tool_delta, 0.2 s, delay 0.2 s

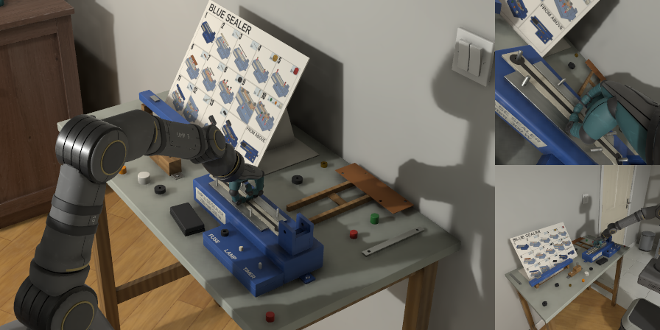R -3 961 1363, 0 100 3, 82 -2 57, 0, tips 15 30 91, 16 44 92, 6 37 54. Base. Camera 1018, 0 54 84, 100 0 0

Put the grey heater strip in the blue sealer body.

R500500500500500500503t500497500i500503500m500500500 B500500500
